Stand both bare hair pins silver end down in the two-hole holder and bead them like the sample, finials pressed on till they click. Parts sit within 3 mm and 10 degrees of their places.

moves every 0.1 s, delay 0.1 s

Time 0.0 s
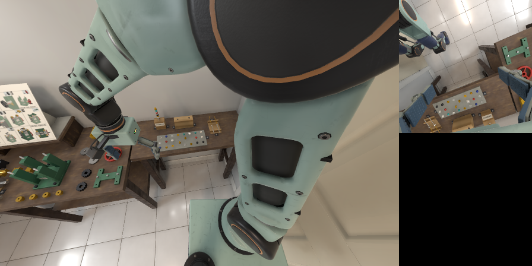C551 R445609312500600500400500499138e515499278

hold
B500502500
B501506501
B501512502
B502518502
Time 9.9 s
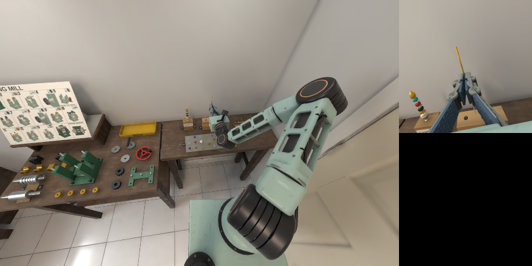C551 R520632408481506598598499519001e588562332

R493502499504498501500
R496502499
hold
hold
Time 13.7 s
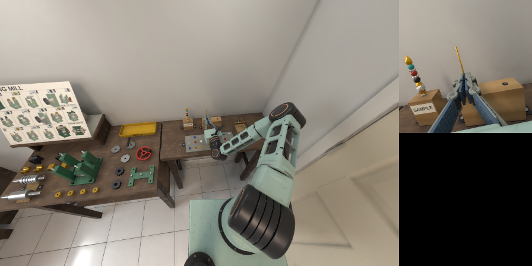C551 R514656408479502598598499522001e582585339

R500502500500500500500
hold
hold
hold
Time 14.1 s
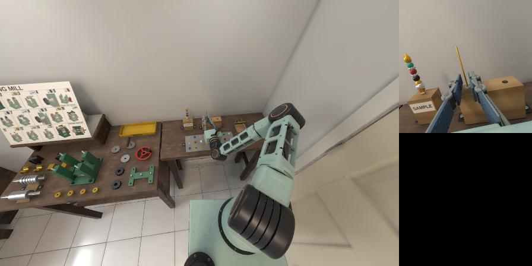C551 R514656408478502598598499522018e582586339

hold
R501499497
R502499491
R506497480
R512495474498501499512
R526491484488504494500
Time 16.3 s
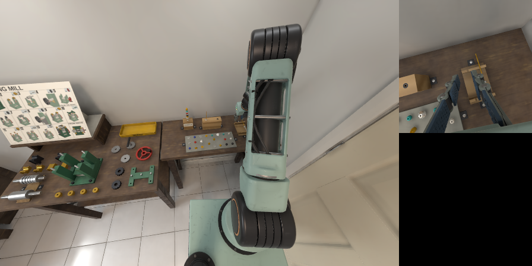C551 R572657411506593536599490510030e536530334

R522513503482500502500
R523516504479499504500
R520516502482499504500
R512511501488499503500
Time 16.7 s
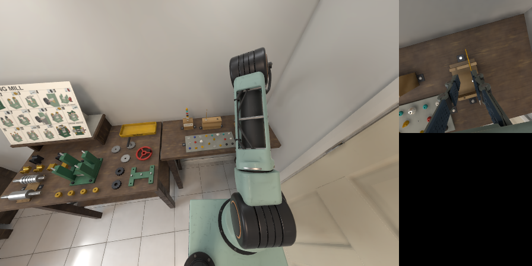C552 R581662412502600509599497512030e539549344

R506505500494500501500
R503503500497500500500
hold
hold
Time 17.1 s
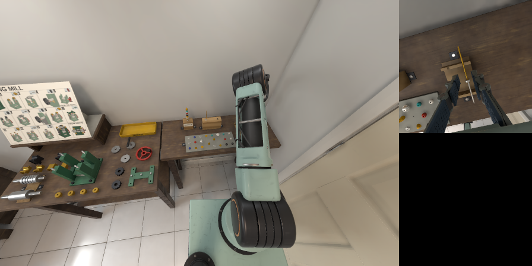C551 R583664413500600499599500513030e541555347

hold
R499501501501500500486
R499506500500500500500
R500511500
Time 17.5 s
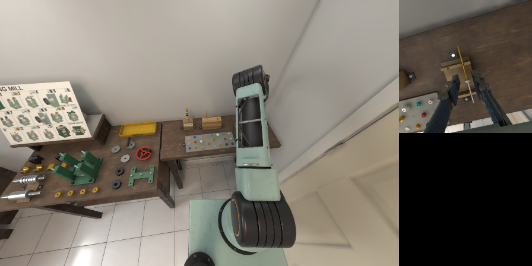C551 R583665413500600500599500513027e541555347

R500517500
R500518501
R500515500
R501511500
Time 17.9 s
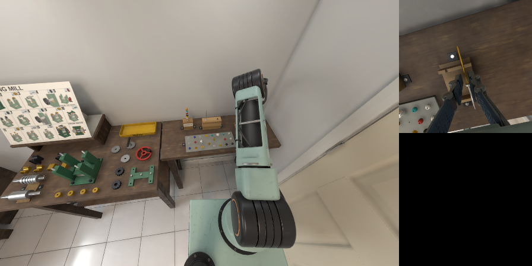C551 R583672413500600499599500513016e542560348

R500506500
R500503500
hold
R500501499500500500484
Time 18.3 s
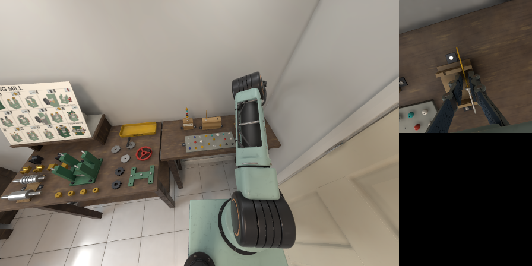C551 R583674413500600500599500513016e542561348

hold
R500500500
hold
hold
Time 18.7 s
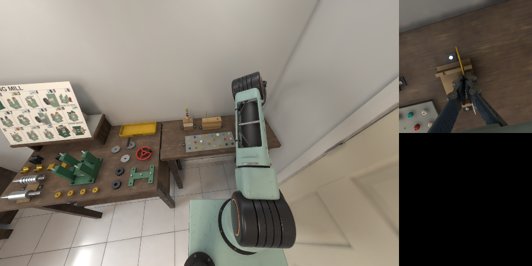C551 R583674413500600500599500513001e542561348

hold
hold
hold
R500495500
R500488500
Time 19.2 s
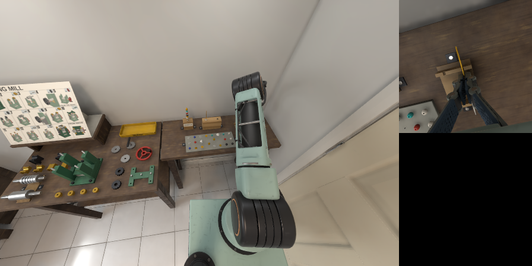C551 R583674413500600500599500513001e542560348

R498475500503501499500
R496465501507501498500
R490460501515501497500
R485463501522502496500
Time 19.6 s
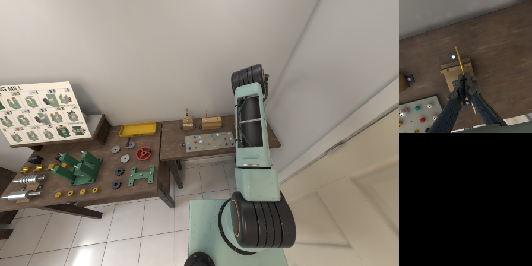C551 R582663413502600508599497512001e538545342

R481465500525503495500
R480468499524502496500
R484478499518501498500
R491488499512500499500
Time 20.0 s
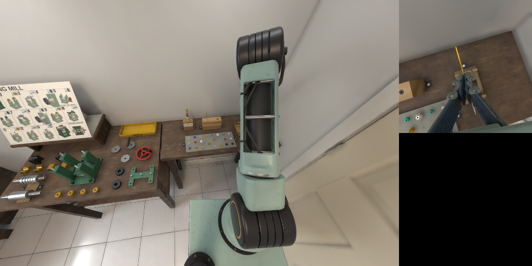C551 R574648413509590542599487506001e538523327

R492494500509500500500
R492493498508500500500
R492494497508500500500
R491490499509500500500
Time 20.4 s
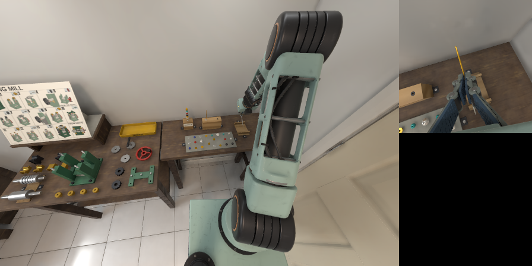C551 R570645412511583554599485503001e555519319

R488487501513499501500
R483484501517499501500
R479482502520499502500
R474484502523497503500
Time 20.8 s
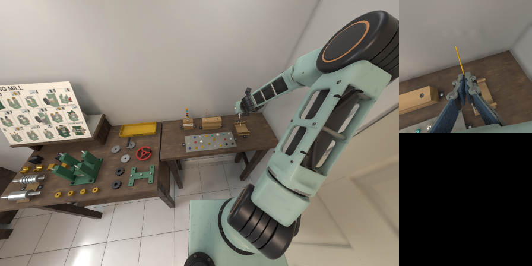C551 R564640412511571570599484501001e579523311

R470486501526496504500
R467488500527496505500
R466490499527495506500
R467495498526494506500
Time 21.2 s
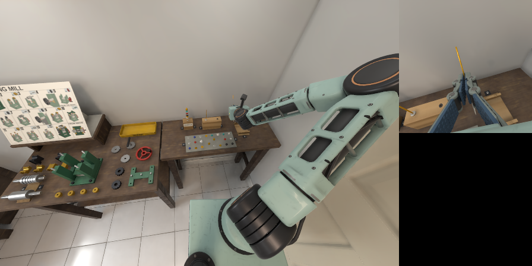C551 R552634412504542591599489500001e598543312

R469498497524494507500
R473501497520495506500
R477503498516495505500
R483504498511496504500
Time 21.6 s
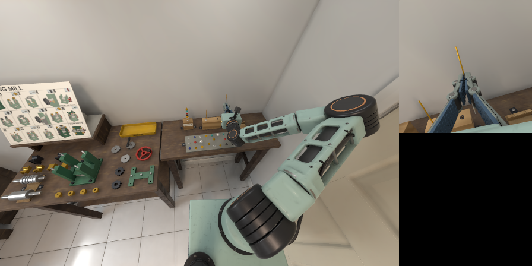C551 R541632411495511599600497505001e604567318

R488503498507497503500
R493502499504498501500
R497501500
hold
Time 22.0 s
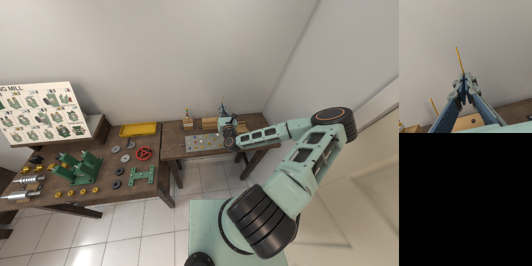C551 R537632411492500600600500508001e604574320

hold
R498503500
R496505501
R493508502
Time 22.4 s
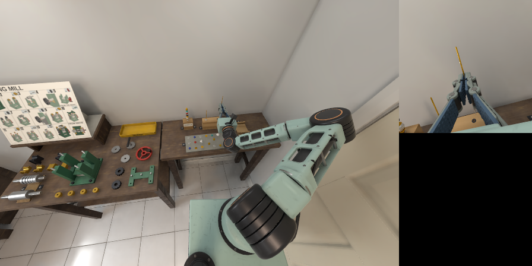C551 R536634411491500600600500509001e603575320

R492511502
R494512502
R498510501
R500511500
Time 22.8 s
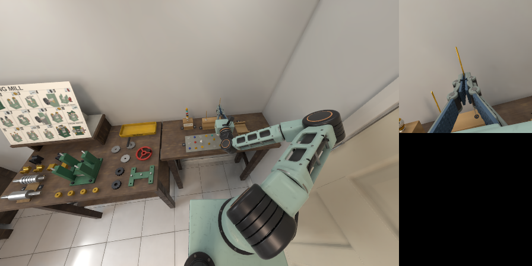C551 R533638411491500600600500509001e602579323

R500515500
R500526501
R500538500
R501544499
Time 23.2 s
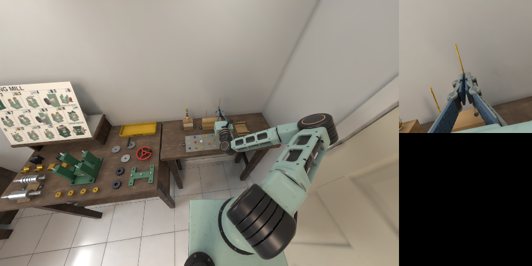C551 R533640413491494599600499509001e601586326

R501556501
R500505506499500500500
hold
R500505504
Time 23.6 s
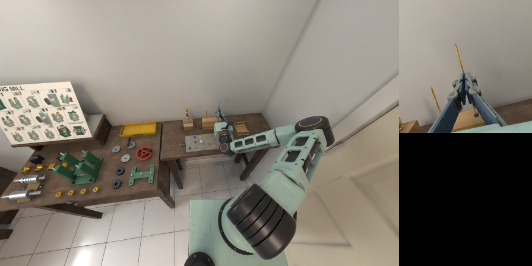C551 R533639412491491599600499509001e601587324

hold
hold
R500504500
R500503500
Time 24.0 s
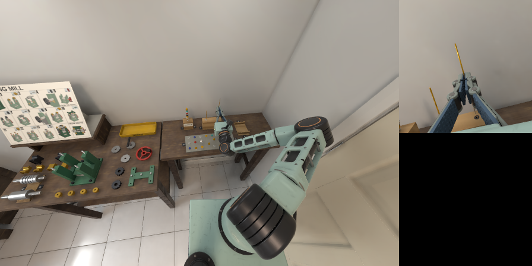C551 R533640413491490599600499509001e601587324

R500502500
hold
R500501499499500500512
R500499499
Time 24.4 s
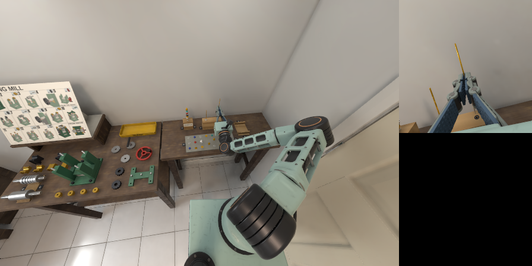C551 R533640412491491599600499509003e601587324

R501498499498500500500
R502497499497500500500
R502498497496500500500
R501499497496500500500
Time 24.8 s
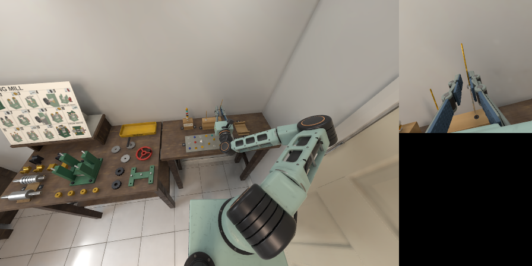C551 R533639411491495600600500509018e602584323

R501501498497500500500
R501503499
R500504499
R500505500
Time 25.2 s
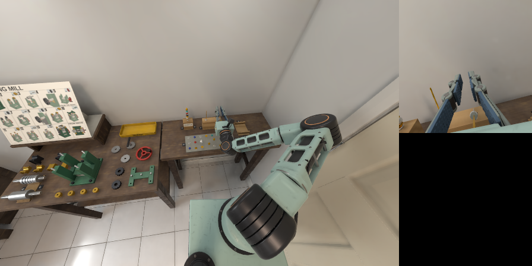C551 R534640411492498600600500508018e602583322

R500505500
R500503500
hold
hold
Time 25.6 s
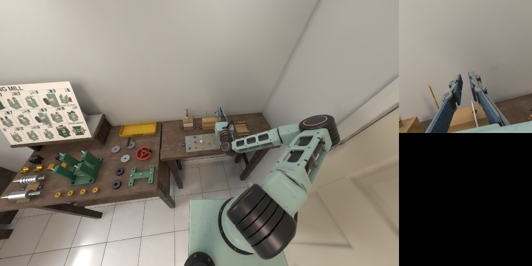C551 R534641411491498600600500509018e602584323

R500501500
hold
hold
R500500499499500496512
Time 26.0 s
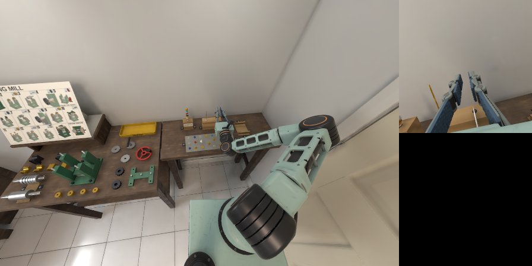C551 R534641411491498600600500509018e602584323

R500499496497499491500
R500499492495499482500
R501499489494499473500e487460508
R501499488493497469500
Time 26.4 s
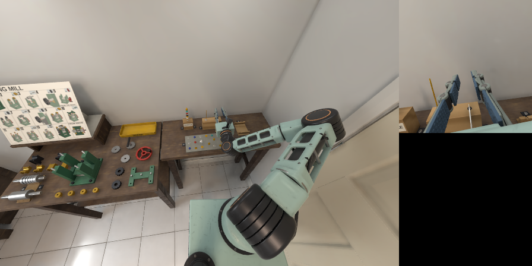C551 R534641408491506599596475511030e599573324

R501500488492496468500
R502502487491496468500
R501503487491495468500
R501503487492492468500
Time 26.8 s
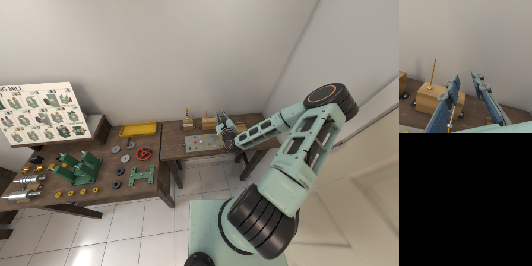C551 R535642402491523597573435523030e590553326

R501504488492491469500
R501505488492490470500
R501506488492489469500
R502506488492488470500
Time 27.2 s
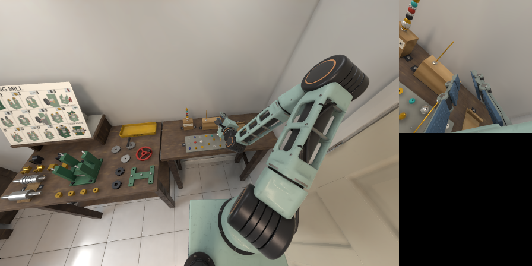C551 R536644397490538592532414539030e578537325

R501507488491487470500
R501507489491485471500
R501508489492484472500
R501508490492483473500
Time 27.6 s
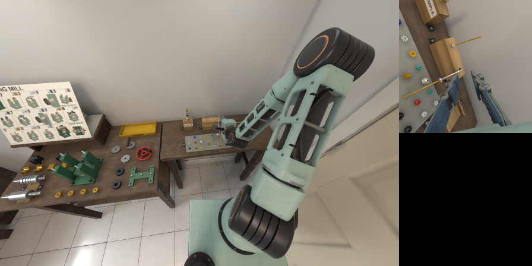C551 R536647392490553584483416551030e565525322

R501509491491483473500
R501509492491481474500
R500509492492480475500
R501509493492479476500
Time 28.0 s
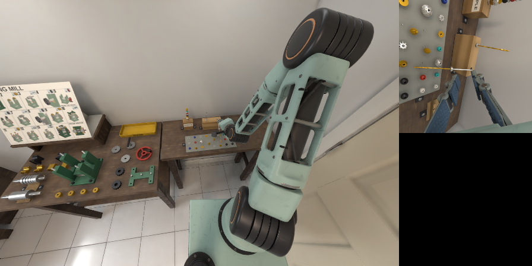C551 R537651388491566574439437549030e555519320

R500510495491478476500
R500510496491477477500
R500510497492476478500
R501510498492476480500
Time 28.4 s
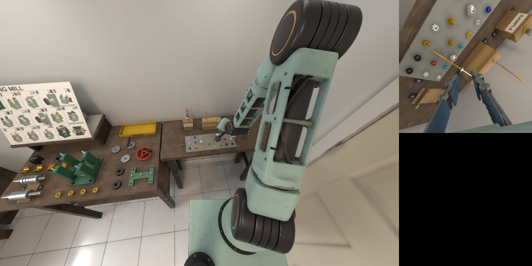C551 R537655386492578562409469527030e546516319

R500509499492477482500
R500508500492478484500
R500507501494481487500
R500505501496486490500
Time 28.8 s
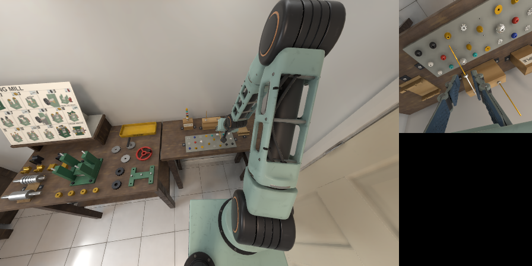C551 R537658386493586551400493497030e542516319

R500503500497491493500
R499502500498495496500
R500501500499498499500
R500501500499499500500
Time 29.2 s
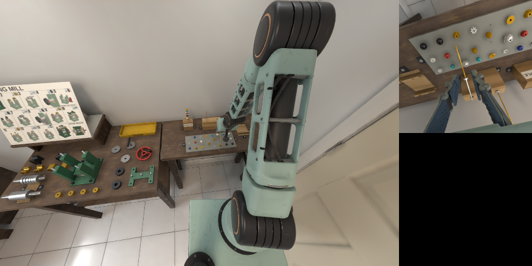C551 R537659386494588547401500488030e540516320

hold
R500500500
hold
R500500500500500500484
R500504502
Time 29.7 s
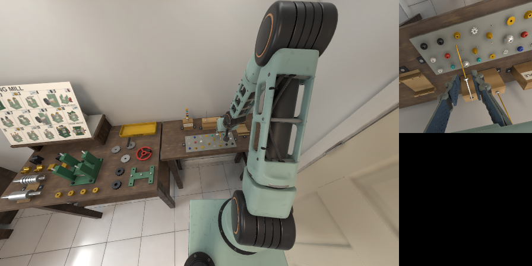C551 R537659386494588547401500488030e540516320

R501508504501500500500
R501513506
R501514506501500500500
R501513506
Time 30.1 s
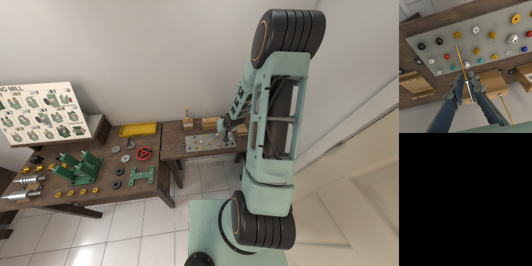C551 R537664388494588548401500487014e540521324

R500510505
R499507504
R499506503
R500503502
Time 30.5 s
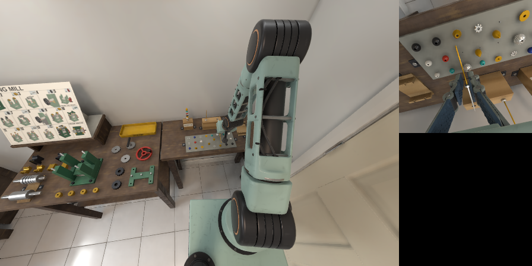C551 R537668390494588548401500487014e540524328

R500501501
hold
R500501500500500500486
hold
hold
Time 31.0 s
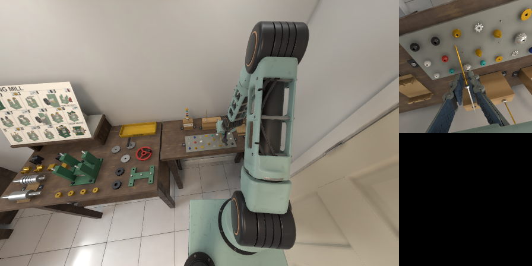C551 R537668390494588548401500487011e539524328

hold
hold
hold
hold
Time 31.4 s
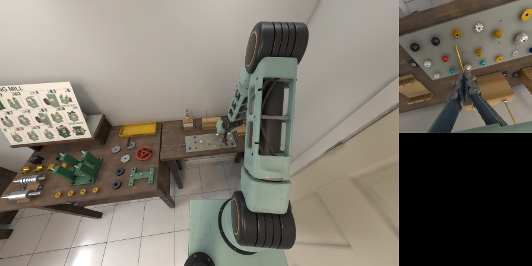C551 R537668390494588548401500487001e539524328

hold
R500494500
R500487500
R500476501501502501500
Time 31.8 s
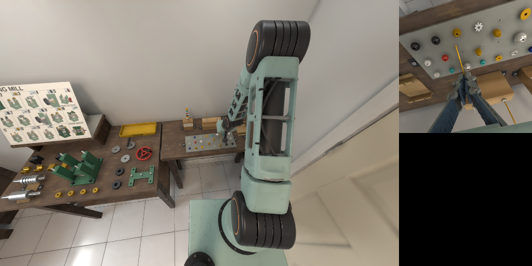C551 R537666390494588548401500487001e540522326

R500468501502506504500
R500469502504514510500
R500474502506521515500
R500479503507524517500
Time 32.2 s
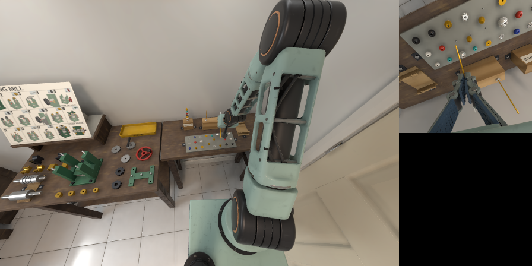C551 R537653391493584554401487507001e543515317

R499480504508525518500
R499481504508524520500e509495491
R500483505508523520500
R500484506507521521500
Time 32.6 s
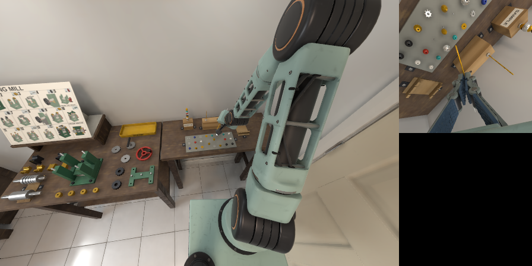C551 R537645393492574566417458537001e547512313

R499484506507521522500
R499485506507520523500
R499487506507520523500
R499489508508519524500
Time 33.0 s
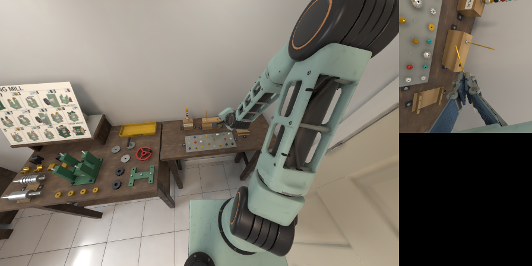C551 R536639395492564576451431553001e554512312

R498490508508517525500
R499491508507516526500
R499491508507516526500
R499493508507515526500
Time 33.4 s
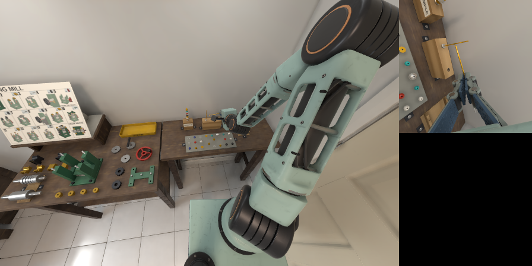C551 R536634399490552585495415552001e563517314

R499494508507514527500
R499495508507513528500
R499497508508512528500
R499498509508511528500
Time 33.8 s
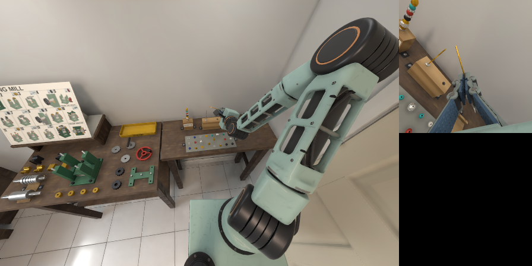C551 R535632402490539592540417539001e575527318

R499499509507510529500
R499500508507509530500
R499502507507508530500
R499503507507507529500
